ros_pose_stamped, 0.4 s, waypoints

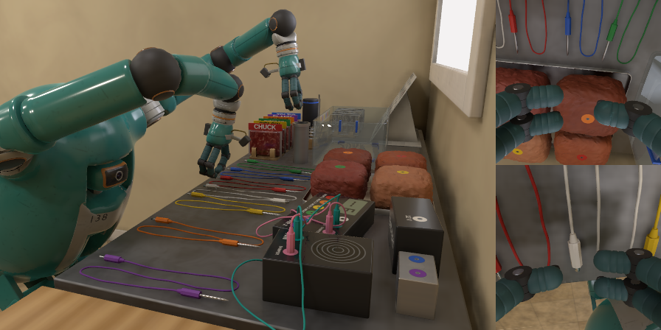R 345 169 39, -20 -3 -98, -4 -100 4, 22, tips 0 -20 129, 12 19 130, -12 19 130. L 528 334 200, 20 -4 -98, -3 100 -5, 22, tips 0 20 130, 12 -19 131, -12 -19 131. Base. Camera 803 -780 346, -34 90 -26, 94 35 -1
right_pose: {position: {x: 0.3450, y: 0.1691, z: 0.0387}, orientation: {x: 0.995, y: -0.021, z: -0.101, w: 0.017}}
right_gripper: {position: 0.0224}
right_thumb: {thumb_x: 0.0000, thumb_y: -0.0204, thumb_z: 0.1295}
right_index: {index_x: 0.0115, index_y: 0.0192, index_z: 0.1305}
right_middle: {middle_x: -0.0115, middle_y: 0.0190, middle_z: 0.1305}
left_pose: {position: {x: 0.5279, y: 0.3344, z: 0.1997}, orientation: {x: -0.019, y: 0.995, z: -0.024, w: 0.099}}
left_gripper: {position: 0.0222}
left_thumb: {thumb_x: 0.0000, thumb_y: 0.0204, thumb_z: 0.1295}
left_index: {index_x: 0.0115, index_y: -0.0190, index_z: 0.1306}
left_middle: {middle_x: -0.0115, middle_y: -0.0189, middle_z: 0.1308}
base: {forward: 0.0000, left: 0.0000, turn_left: 0.000}

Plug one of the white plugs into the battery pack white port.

right_pose: {position: {x: 0.3478, y: 0.1691, z: 0.0303}, orientation: {x: 0.995, y: -0.017, z: -0.101, w: 0.018}}
right_gripper: {position: 0.0229}
right_thumb: {thumb_x: 0.0000, thumb_y: -0.0211, thumb_z: 0.1297}
right_index: {index_x: 0.0115, index_y: 0.0196, index_z: 0.1305}
right_middle: {middle_x: -0.0115, middle_y: 0.0196, middle_z: 0.1305}
left_pose: {position: {x: 0.5278, y: 0.3346, z: 0.1993}, orientation: {x: -0.018, y: 0.995, z: -0.023, w: 0.097}}
left_gripper: {position: 0.0221}
left_thumb: {thumb_x: 0.0000, thumb_y: 0.0206, thumb_z: 0.1296}
left_index: {index_x: 0.0115, index_y: -0.0189, index_z: 0.1307}
left_middle: {middle_x: -0.0115, middle_y: -0.0188, middle_z: 0.1309}
base: {forward: -0.0005, left: 0.0003, turn_left: 0.000}
